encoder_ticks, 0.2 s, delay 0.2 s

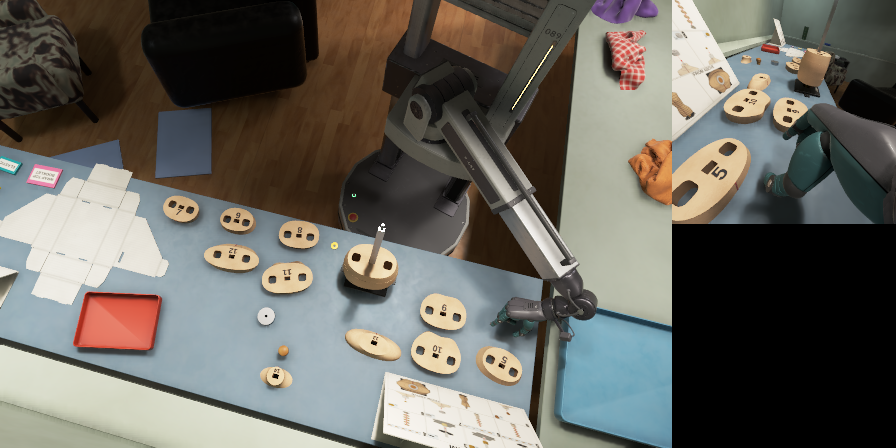R joints -64 78 204 -42 -102 156, 458 491 816, 46 -2 -89, 11 -99 7, 33, tips 15 12 122, 15 83 123, 6 36 87, -9 31 79, -19 33 71. Torso joints 627. Base. Camera 861 141 2178, -29 -18 -94, -52 86 0
1319,2931,204,1571,889,3826,33,15,12,122,15,83,123,6,36,87,-9,31,79,-19,33,71,627,0,0,2048

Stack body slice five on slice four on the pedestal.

1355,2937,274,1580,908,3877,33,15,11,122,15,83,123,6,36,87,-8,31,78,-18,33,71,627,0,0,2048
